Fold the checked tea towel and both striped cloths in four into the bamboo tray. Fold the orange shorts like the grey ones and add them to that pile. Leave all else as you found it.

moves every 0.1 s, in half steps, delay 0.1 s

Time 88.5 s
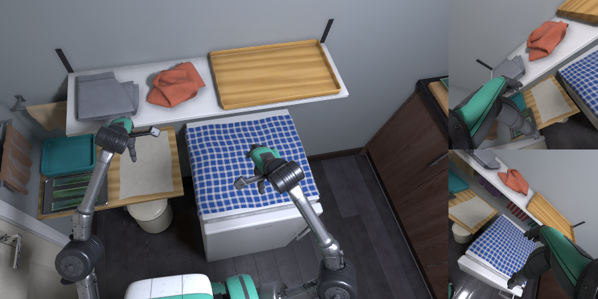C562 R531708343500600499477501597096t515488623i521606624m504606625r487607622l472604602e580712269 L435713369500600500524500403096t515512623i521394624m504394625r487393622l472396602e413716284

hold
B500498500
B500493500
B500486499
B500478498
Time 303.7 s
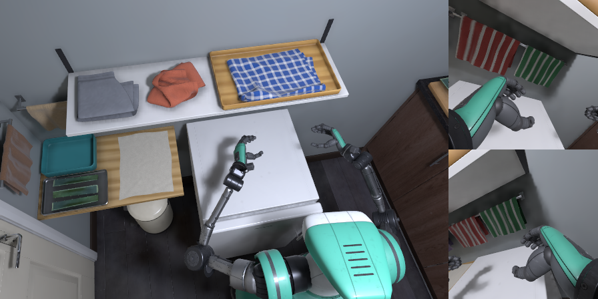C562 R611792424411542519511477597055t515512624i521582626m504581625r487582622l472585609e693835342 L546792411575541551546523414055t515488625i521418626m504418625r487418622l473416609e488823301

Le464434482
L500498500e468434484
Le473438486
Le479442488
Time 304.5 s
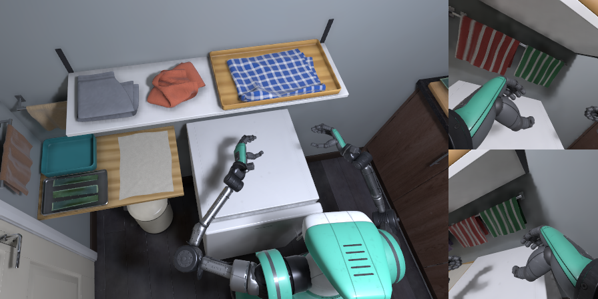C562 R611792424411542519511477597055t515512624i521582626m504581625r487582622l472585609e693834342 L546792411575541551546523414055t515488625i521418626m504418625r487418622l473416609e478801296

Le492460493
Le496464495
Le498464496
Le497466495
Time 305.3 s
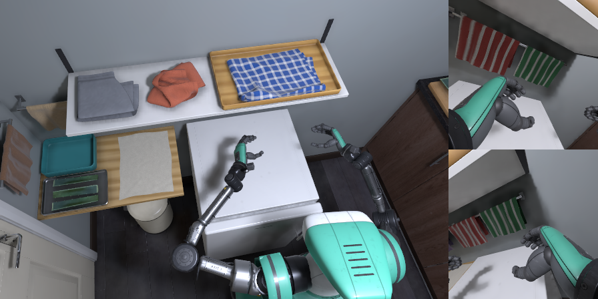C562 R611791424411541520511477597055t515512624i521582626m504581625r487582622l472585609e693834342 L546791411575541551546523414055t515488625i521418626m504418625r487418622l473416609e477784294

hold
hold
hold
L500500500
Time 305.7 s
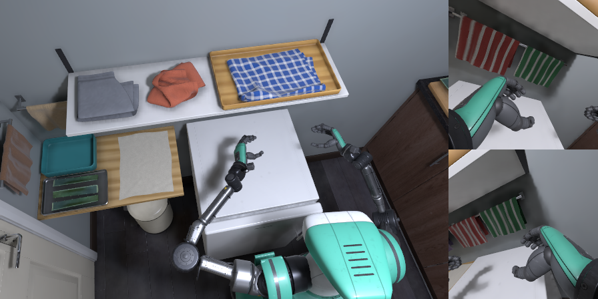C562 R611792424411542519511477597055t515512624i521582626m504581625r487582622l472585609e693834342 L546792411575541551546522414055t515488625i521418626m504418625r487418622l473416609e477781293

hold
Re518488500
R499498498e547460500
Re565438497
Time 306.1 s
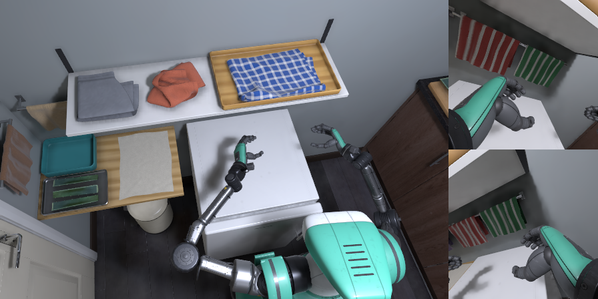C562 R611792424411542519511477597055t515512624i521582626m504581625r487582622l472585609e694834342 L546792411575541551546522414055t515488625i521418626m504418625r487418622l473416609e477781293

Re564428496
Re557426495
R500500500e548428494
Re539430494
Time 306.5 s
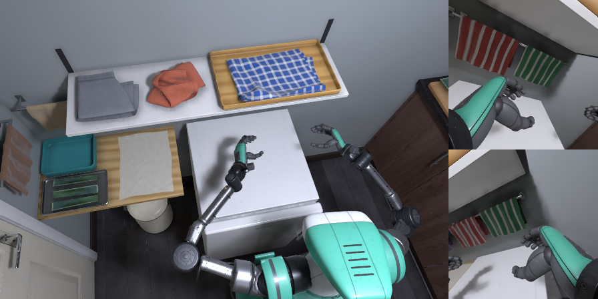C562 R611792424411542520511477597055t515512624i521582626m504581625r487582622l472585609e707820341 L546792411575541551546522414055t515488625i521418626m504418625r487418622l473416609e477781293

Re530436494
Re524440495
Re520446495
Re514450498
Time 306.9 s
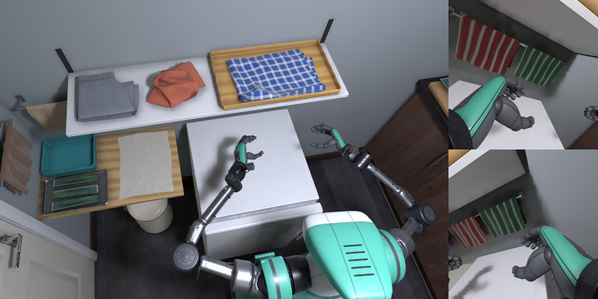C562 R611792424411541520511477597055t515512624i521582626m504581625r487582622l472585609e714806340 L546792411575541551546522414055t515488625i521418626m504418625r487418622l473416609e477781293

Re512456497
Re511460495
Re507462497
Re505464497
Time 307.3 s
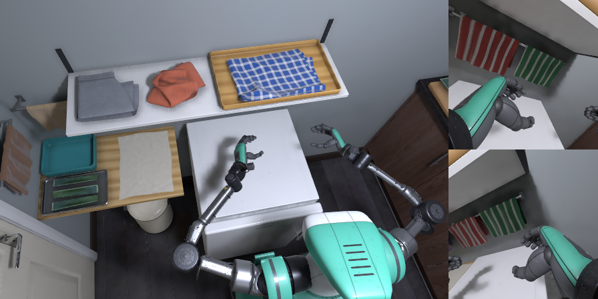C562 R611792424411541520511477597055t515512624i521582626m504581625r487582622l472585609e716797339 L546792411575541551546522414055t515488625i521418626m504418625r487418622l473416609e477781293

R500502500e504466498
Re505468496
Re503470496
Re501466497
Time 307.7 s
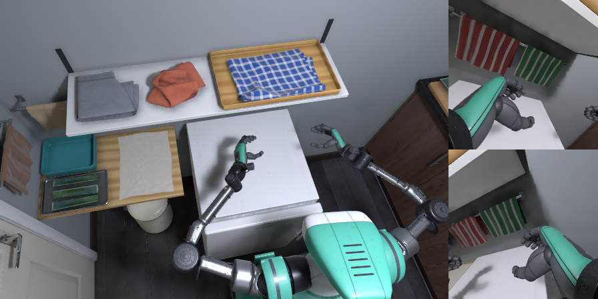C562 R611792424411541520511477597055t515512624i521582626m504581625r487582622l472585609e717790339 L546792411575541551546522414055t515488625i521418626m504418625r487418622l473416609e477781294

hold
hold
hold
hold
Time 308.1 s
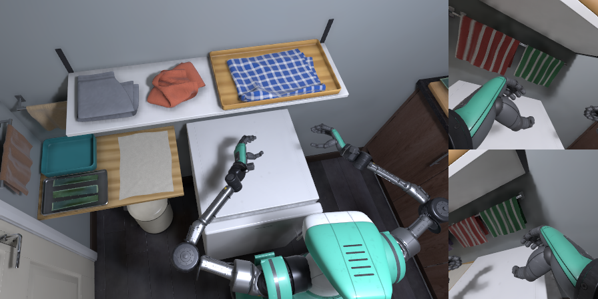C562 R611792424411542520511477597055t515512624i521582626m504581625r487582622l472585609e717785338 L546792411575541551546522414055t515488625i521418626m504418625r487418622l473416609e477781293

R499500503499502503500t500503500i500498500m500497500r500498500l500497500 L500502504t500497500i500502500m500502500r500502500l500503500
R495504509496502506500t500505500m500499500r500495500l500495500 L500504509500498496500t500496500m500501500r500505500l500505500
R493508517495502509500t501518498i500491499m500495499 L501508515499498489500t501482497i500509499m500504499
R490510520494502512500t500503500i500496500m500497500 L500510522500496487500t500497500i500503500m500504500
R485512525492504515500t501510498i500494499m500495499 L499512530499494485500t501487498i500508499m500506500
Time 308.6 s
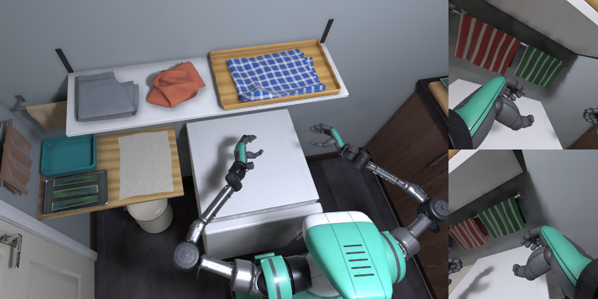C562 R610793426410539520513480597046t515518624i521579625m504579625r487578622l472580609e716786340 L546793413576539552548521415046t515482624i521422625m504420625r487422622l473420609e477782295

R484514532491504518500t500493501i500501500m500499500 L499516534499492480500t500506501i500498501m500501501
R483516533492504520500t500495501 L499516534499492479500i500498500
R483516535492506520500 L498518537499494479500m500499500
R483516535490506520500m500501500e476524525 L498516537499494480500
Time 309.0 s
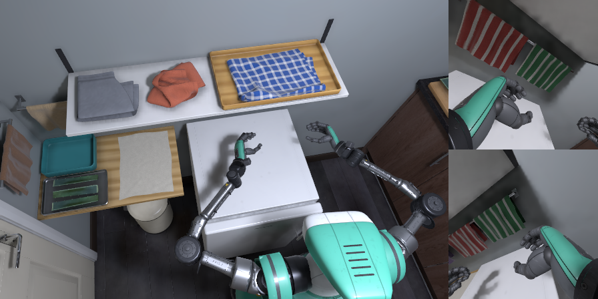C562 R607796432406529520517487598041t515519624i521576625m504576625r487578622l472580609e713790345 L546796420578529555554513417041t515480624i521424626m504423625r487423622l473420609e479787301

R483516535490506520500e477528522 L498516537499492480500
R483516535491504518500 L498516537499492479500
R483518535491504518500 L496518538499492479500e518548527
R483516535492506520500 L497516539499492480500e519556526
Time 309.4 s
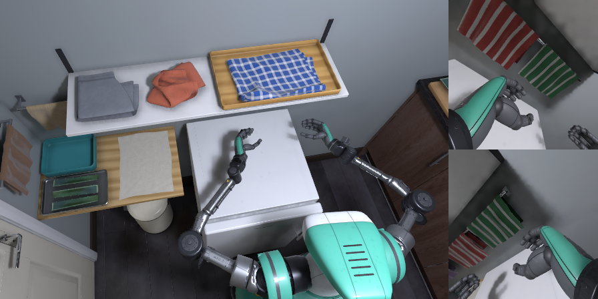C562 R603799440404516522522498598044t515517625i521576625m504577625r487578622l472580609e706798351 L546799429579516559560503420044t515483625i521423625m504423625r487423622l473420609e482797308

R482518536491506518500 L496518538499492480500e524556526
R482518536492504515500e465542519 L497518539500494482500e526550525
R483512533494502512500 L495514536500494487500e525540524
R490512520496502506500 L497510521498496492500e516526515
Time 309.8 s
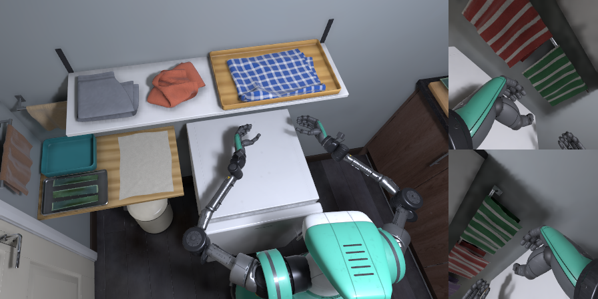C562 R599802447403506524524506597044t515517625i521576625m504577625r487578622l472580609e701804354 L545802436578507563563495422044t515483625i521423625m504423625r487423622l473420609e486805312

hold
hold
hold
R499500498
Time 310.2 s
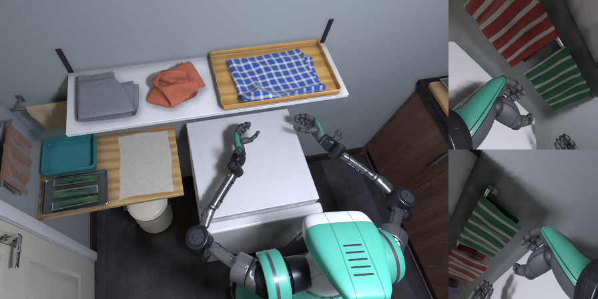C562 R598803450403504525525508597044t515517625i521576625m504577625r487578622l472580609e698807355 L544803439577505564564493423044t515483625i521423625m504423625r487423622l473420609e488808314

hold
R501498502t500506499i500495500m500495500r500494500l500494500
R503496510t500506499i500490500m500490500r500489500
R506496517t500505500i500496500r500495500l500494500
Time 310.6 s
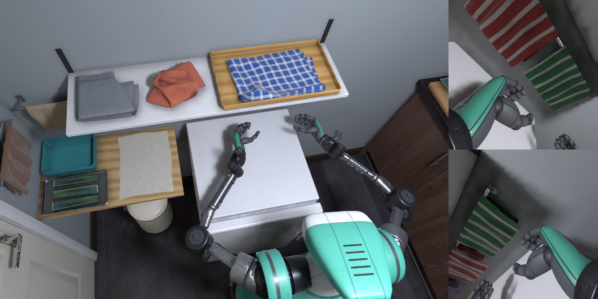C562 R598804450403504525525508597043t515518624i521575625m504576625r487576622l472578609e698807355 L544803439577505564564493424044t515483625i521423625m504423625r487423622l473420609e488808314

R507496523t500503500i500496500m500496500r500495500l500494500
R509494531i500497500m500498500
R508494540t500503500
R508494545t500503500
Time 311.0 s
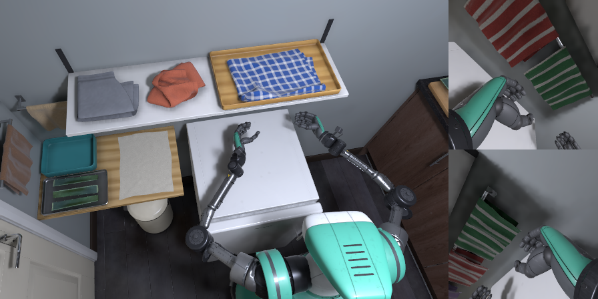C562 R599803455403504524525508597029t515524624i521568625m504567625r487568622l472570609e696804357 L544803439577505564564493424044t515483625i521423625m504423625r487423622l473420609e488808314

R507492546i500499500
R507492546t501510498i500495499m500497499 L500500500
R504492545t500501500i500499500m501500500
R501494544t500507498i500496499m500498499
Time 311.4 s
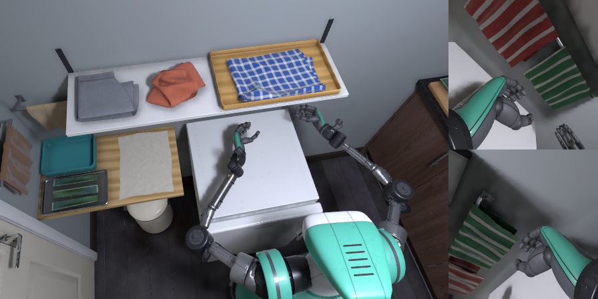C562 R600801465403504524524508597023t516528624i521565625m504566625r487567622l472569609e691798362 L544803439577505564564493424044t515483625i521423625m504423625r487423622l473420609e488808314

R497494544t499496501i500503501m500501501
R495494545
R495494545
R495492540
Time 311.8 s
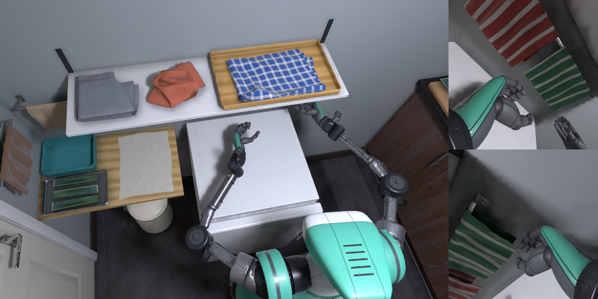C562 R600800474403504524524508597022t515529624i521565625m504566625r487567622l472569609e683791366 L544803439577505564564493424044t515483625i521423625m504423625r487423622l473420609e488808314

R494494534
R493496528
R495498522
R498496514
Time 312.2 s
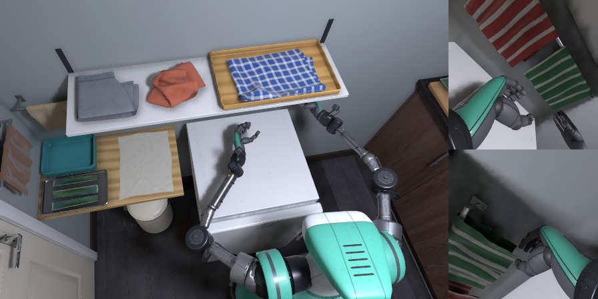C562 R599799481403504524524508597024t515527624i521566626m504566625r487567622l472569609e672786369 L544803439577505564564493424044t515483625i521423625m504423625r487423622l473420609e488808314

hold
hold
hold
hold
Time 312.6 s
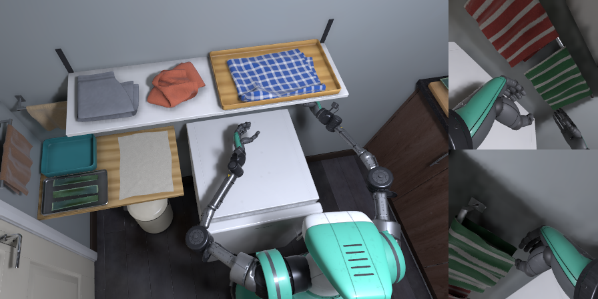C562 R599799483403504525525508597024t515527624i521566626m504566625r487567622l472569609e669786370 L544803439577505564564493423044t515483625i521423625m504423625r487423622l473420609e488808314

hold
R501500497
hold
hold
hold
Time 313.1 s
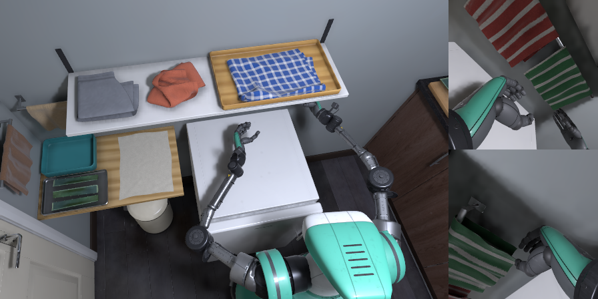C562 R599799483403504525525508597024t515527624i521566626m504566625r487567622l472569609e669786370 L544803439577505564564493424044t515483625i521423625m504423625r487423622l473420609e488808314

R496498500
R491498500
R486498498
R483498497499500503500
R479498497
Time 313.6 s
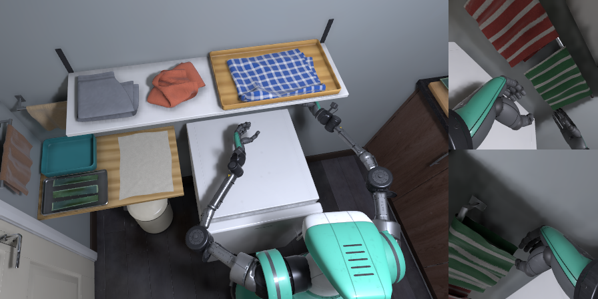C562 R597799483403504525525508597024t515527624i521566626m504566625r487567622l472569609e668786370 L544803439577505564564493424044t515483625i521423625m504423625r487423622l473420609e488808314

R474498497
R471498496
R473498495
R473498495
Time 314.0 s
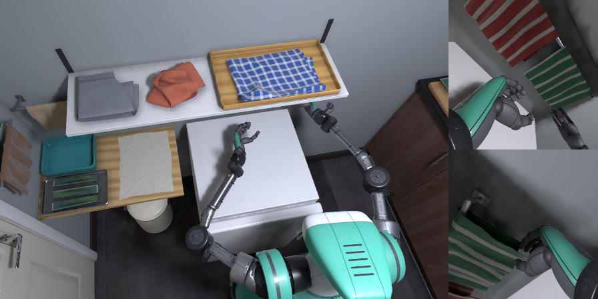C562 R591799482403503525525508597024t515527624i521566626m504566625r487567622l472569609e665787370 L544803439577505564564493424044t515483625i521423625m504423625r487423622l473420609e488808314

R473498495
R476500496
R480500496
R485500496
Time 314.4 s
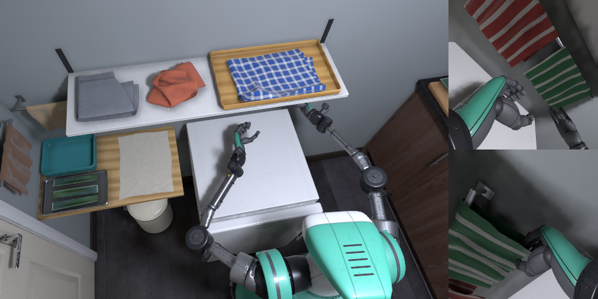C562 R587799482403503525525508597024t515527624i521566626m504566625r487567622l472569609e663788371 L544803439577505564564493424044t515483625i521423625m504423625r487423622l473420609e488808314

R491498495
R496498497
R500498500
hold
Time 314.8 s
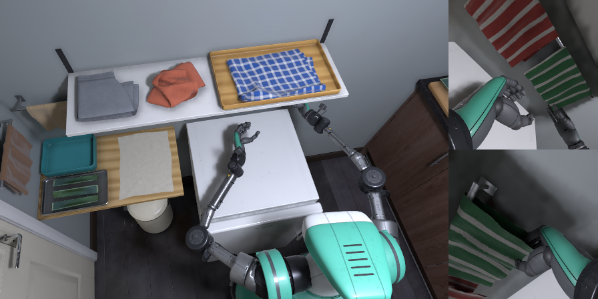C562 R584799481403503525525508597024t515527624i521566626m504566625r487567622l472569609e662788371 L544803439577505564564493424044t515483625i521423625m504423625r487423622l473420609e488808314

hold
Rt500502500i500496500m500497500r500497500l501497500
Rt500505500i500494500m500495500r500495500l501495500
Ri500494500m500495500r500495500l500495500
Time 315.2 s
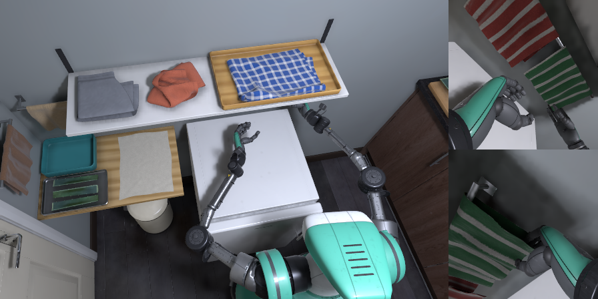C562 R584799481403503524525508597021t515528624i521564626m504565626r487566622l472568609e662788371 L544803439577505564564493424044t515483625i521423625m504423625r487423622l473420609e488808314

Rt500504500i500494500m500495500r500494500l500495500
Rt500504500i500494500m500495500r500495500l500495500
Ri500494500m500494500r500494500l500495500
Rt500504500i500493499m500494499r500494500l500495500
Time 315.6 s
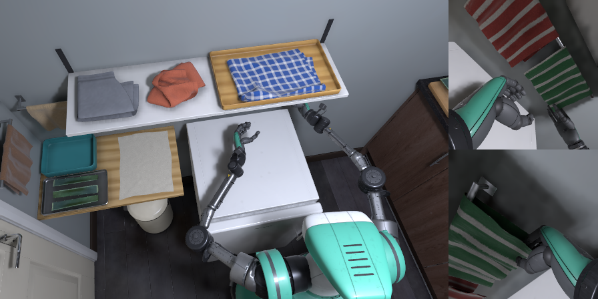C562 R584799481403503525525508597009t515534624i521557626m504558626r487559622l472561609e662788371 L544803439577505564564493424044t515483625i521423625m504423625r487423622l473420609e488808314

Rt500504500i500493499m500494499r500494500l500495500
Rt500504500i500494499m500495500r500494500l500495500
Rt500504500i500495499m500496500r500494500l500495500
Rt500506500m500495500r500495500l500495500
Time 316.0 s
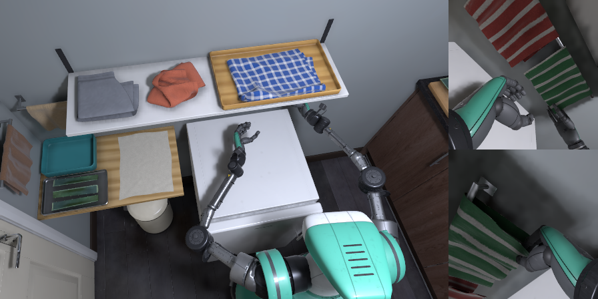C562 R584799481403503525525508597001t515536625i521551626m504552626r487551622l472555609e662788371 L544803439577505564564493424044t515483625i521423625m504423625r487423622l473420609e488808314

Rm500495500l500495500
Rt500508498m500497499
Rt500514495i499492497m501495497
Rt500516495i499490497m501495497
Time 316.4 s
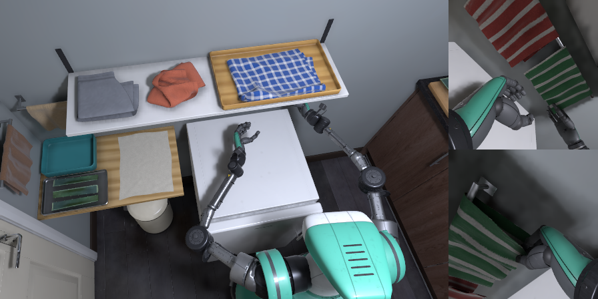C562 R584799481403503525525508597000t516536626i522551626m504550627r487547622l472550609e662788371 L544803439577505564564493424044t515483625i521423625m504423625r487423622l473420609e488808314

hold
Rt500516495
hold
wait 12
R501500497
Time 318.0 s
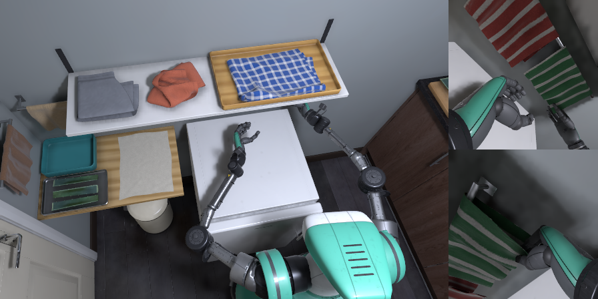C562 R584799481403503525525508597000t516535626i522549625m504551627r487547622l472549609e662788371 L544803439577505564564493424044t515483625i521423625m504423625r487423622l473420609e488808314

R501500493
R502500490
R501498488
R503498488
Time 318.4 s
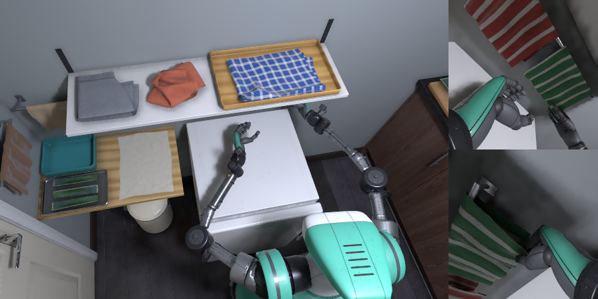C562 R584799480403503525525508597000t516535626i522549625m504551627r487547622l472549609e664789370 L544803439577505564564493423044t515483625i521423625m504423625r487423622l473420609e488808314

R503500488
R503500488
R503500488
R502500486
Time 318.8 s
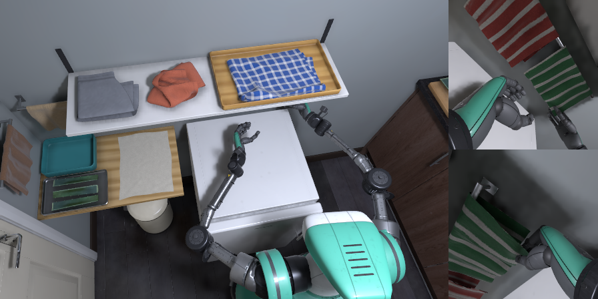C562 R585799477403503525525508597000t516535626i522549625m504551627r487547622l472549609e668790370 L544803439577505564564493423044t515483625i521423625m504423625r487423622l473420609e488808314

R503498488
R503496488
R503498488
R500500487
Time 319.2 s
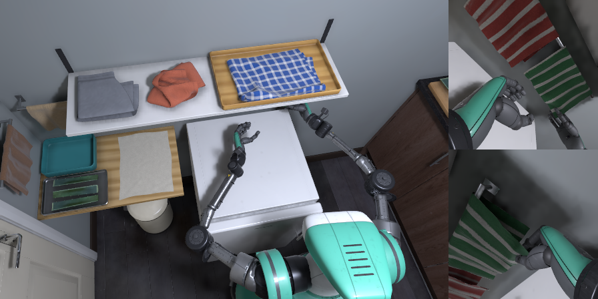C562 R586799475403503525525508596000t516535626i522549625m504551627r487547622l472549609e672792369 L544803439577505564564493423044t515483625i521423625m504423625r487423622l473420609e488808314

R503500488
R504500489502500499500
R503498488
R503498488
